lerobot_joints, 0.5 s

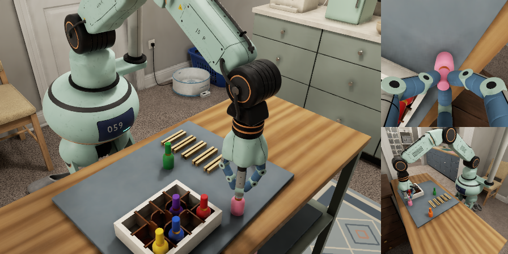R joints 4 43 71 0 58 -5, 605 -43 90, 1 0 -100, 100 2 1, 11, tips 0 -14 146, 11 6 146, -11 7 146. Torso joints 278. Base. Camera 880 -487 586, -58 60 -55, 71 70 1
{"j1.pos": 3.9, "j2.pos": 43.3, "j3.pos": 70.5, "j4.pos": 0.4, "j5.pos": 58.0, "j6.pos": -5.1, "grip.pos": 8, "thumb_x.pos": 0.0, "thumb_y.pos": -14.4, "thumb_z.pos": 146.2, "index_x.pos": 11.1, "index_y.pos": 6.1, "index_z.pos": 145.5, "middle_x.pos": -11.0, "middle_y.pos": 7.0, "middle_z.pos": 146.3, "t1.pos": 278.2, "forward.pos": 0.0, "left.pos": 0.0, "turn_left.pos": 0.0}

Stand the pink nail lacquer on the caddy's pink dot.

{"j1.pos": 4.3, "j2.pos": 39.1, "j3.pos": 68.5, "j4.pos": 0.5, "j5.pos": 64.2, "j6.pos": -5.5, "grip.pos": 0, "thumb_x.pos": 0.0, "thumb_y.pos": -5.3, "thumb_z.pos": 141.4, "index_x.pos": 0.1, "index_y.pos": 1.1, "index_z.pos": 139.5, "middle_x.pos": 0.7, "middle_y.pos": -0.6, "middle_z.pos": 139.4, "t1.pos": 278.2, "forward.pos": 0.0, "left.pos": 0.1, "turn_left.pos": 0.0}
